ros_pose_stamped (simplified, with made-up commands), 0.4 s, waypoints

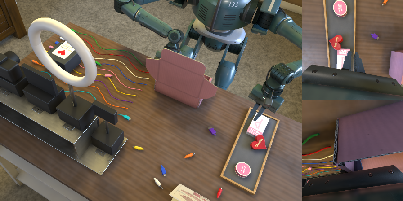R 473 -114 29, 58 -2 -82, 2 100 -1, 9. L 549 318 123, 25 -7 -97, -26 -96 0, 10. Base. Camera 1312 189 1007, -57 -23 -79, -44 89 6
right_pose: {position: {x: 0.4732, y: -0.1137, z: 0.0290}, orientation: {x: 0.008, y: 0.953, z: -0.006, w: 0.302}}
right_gripper: {position: 0.0092}
left_pose: {position: {x: 0.5487, y: 0.3181, z: 0.1227}, orientation: {x: 0.983, y: -0.132, z: 0.128, w: 0.019}}
left_gripper: {position: 0.0095}
base: {forward: 0.0000, left: 0.0000, turn_left: 0.000}

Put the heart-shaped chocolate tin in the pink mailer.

right_pose: {position: {x: 0.4732, y: -0.1130, z: 0.0289}, orientation: {x: 0.006, y: 0.954, z: -0.012, w: 0.300}}
right_gripper: {position: 0.0073}
left_pose: {position: {x: 0.5846, y: 0.3583, z: 0.0927}, orientation: {x: 0.992, y: 0.112, z: 0.064, w: -0.005}}
left_gripper: {position: 0.0675}
base: {forward: -0.0005, left: -0.0002, turn_left: 0.000}
